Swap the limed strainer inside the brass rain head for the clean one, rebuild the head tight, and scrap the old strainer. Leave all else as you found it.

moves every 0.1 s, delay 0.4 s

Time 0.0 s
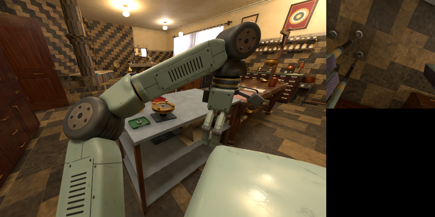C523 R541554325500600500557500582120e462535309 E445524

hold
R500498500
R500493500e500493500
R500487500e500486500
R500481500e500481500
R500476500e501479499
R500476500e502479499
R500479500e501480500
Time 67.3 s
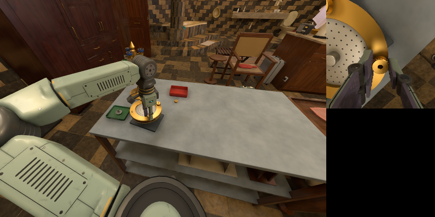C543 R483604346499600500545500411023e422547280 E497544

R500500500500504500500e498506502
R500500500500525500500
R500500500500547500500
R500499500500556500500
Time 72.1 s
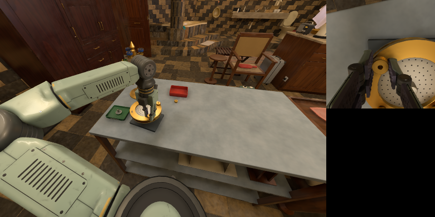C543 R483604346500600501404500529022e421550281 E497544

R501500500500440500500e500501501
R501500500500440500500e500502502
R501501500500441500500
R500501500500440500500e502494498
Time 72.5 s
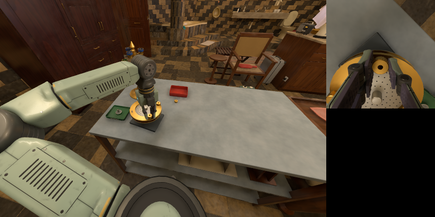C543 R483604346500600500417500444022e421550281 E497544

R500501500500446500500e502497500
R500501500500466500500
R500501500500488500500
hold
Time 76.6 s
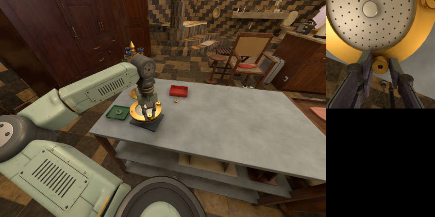C543 R483604346500600500597500523024e419559284 E497544

hold
hold
R500500500500475500500
R500500500500450500500
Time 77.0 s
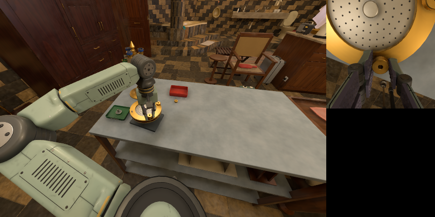C543 R483604346501600500597500524023e419559284 E497544

R500500500500442500500e505474490
R500500500500440500500e504482493
R500500500500441500500e502492497
R500500500500441500500e500500500
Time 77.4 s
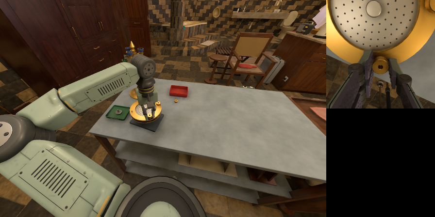C543 R483604346501600500592500538023e420557283 E497544

R500500499500442500500e501497499
R500500499500442500500e500500500
R500500499500440500500e501499500
R500500499500440500500e500501501
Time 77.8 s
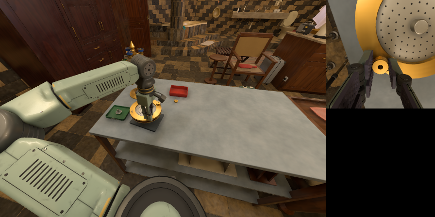C543 R483604346501600500528500596023e421550281 E497544

R500500499500440500500e500501501
R500500499500441500500e500500500
R500500499500442500500e500502501
R500500499500440500500e501499500
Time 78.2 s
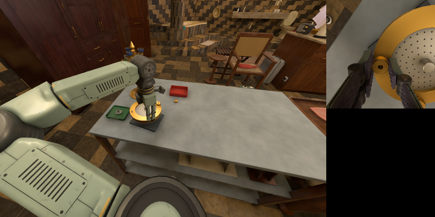C543 R483604346500600501443500582023e421550280 E497544

R501500499500440500500e500502502
R501501499500441500500e500501501
R501501499500442500500e500500501
R501500499500442500500e501497500
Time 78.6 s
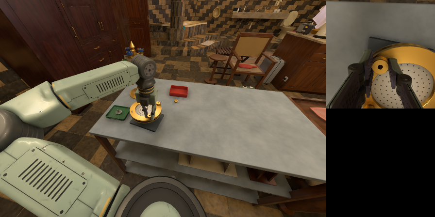C543 R483604346500600501400500508023e421550281 E497544

R501500500500442500500e501498500
R501499500500440500500e500501501
R501498500500441500500e501498500
R501497500500444500500
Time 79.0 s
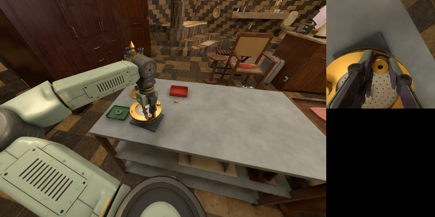C543 R483604346499600500433500426023e421550281 E497544

R500497500500465500500
R500499500500488500500
R500500500
hold
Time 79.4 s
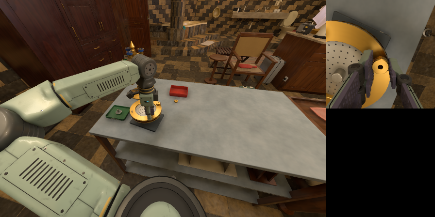C543 R483604346500600500515500401023e422549281 E497544

hold
hold
R500492500500520500500e497509504
R501484501500540500500e496515508
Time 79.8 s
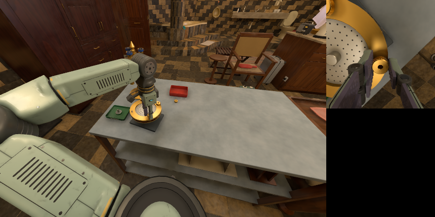C543 R483603346500600499545500411023e423545280 E497544

R508481508500546500500
R517481516500547500500
R527487524500547500500
R534495531500546500500
R537501533500546500500
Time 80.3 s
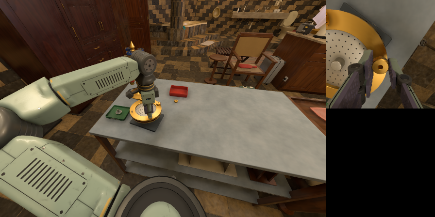C543 R483600346500600500517500401023e422549281 E497544

R537505533501547500500
R536511533501547499500e529510537
R535516532501547499500e529506531
R532523530501547499500
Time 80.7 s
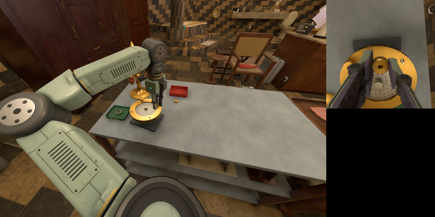C543 R494594356500600499448499415023e429552297 E497544

R528530526501547500500
R521538520501546500500
R515544514501547499500
R509546509501547499500
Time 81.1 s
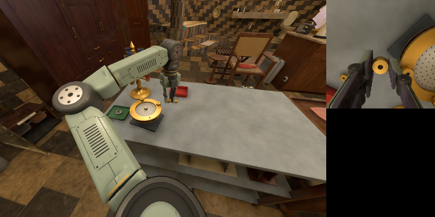C543 R510598371500600499405500470023e443556315 E497544

R504544505501544499500
R502533501501527500500
R500520500500510500500
R500510500
